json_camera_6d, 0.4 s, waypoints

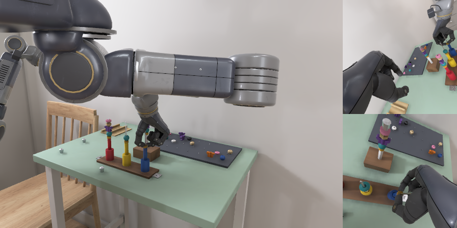R -83 108 781, -33 92 19, 67 9 73, 2, tips 18 34 106, 19 57 108, 7 45 63, -10 43 56, -22 42 51. L -344 -97 907, 41 87 28, -91 42 3, 14, tips 15 -27 125, 15 -68 126, 6 -44 74, -10 -40 66, -22 -39 60. Base. Camera 391, 2 -97 -26
{"right": {"position": [-0.083, 0.108, 0.781], "rotation": [-0.661, -0.371, 0.653, 0.672, 0.095, 0.734], "gripper": 0.002, "thumb": [0.018, 0.034, 0.106], "index": [0.019, 0.057, 0.108], "middle": [0.007, 0.045, 0.063], "ring": [-0.010, 0.043, 0.056], "little": [-0.022, 0.042, 0.051]}, "left": {"position": [-0.344, -0.097, 0.907], "rotation": [0.090, 0.263, -0.961, -0.906, 0.422, 0.031], "gripper": 0.014, "thumb": [0.015, -0.027, 0.125], "index": [0.015, -0.068, 0.126], "middle": [0.006, -0.044, 0.074], "ring": [-0.010, -0.040, 0.066], "little": [-0.022, -0.039, 0.060]}, "base": [0.000, 0.000, 0.000]}

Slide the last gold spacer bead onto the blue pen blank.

{"right": {"position": [-0.082, 0.108, 0.781], "rotation": [-0.666, -0.366, 0.650, 0.669, 0.091, 0.737], "gripper": 0.012, "thumb": [0.018, 0.025, 0.107], "index": [0.018, 0.065, 0.108], "middle": [0.007, 0.044, 0.065], "ring": [-0.010, 0.042, 0.058], "little": [-0.022, 0.042, 0.053]}, "left": {"position": [-0.344, -0.097, 0.907], "rotation": [0.090, 0.260, -0.962, -0.907, 0.421, 0.029], "gripper": 0.015, "thumb": [0.014, -0.026, 0.124], "index": [0.015, -0.067, 0.125], "middle": [0.006, -0.043, 0.074], "ring": [-0.010, -0.040, 0.066], "little": [-0.022, -0.039, 0.059]}, "base": [0.000, 0.000, 0.000]}
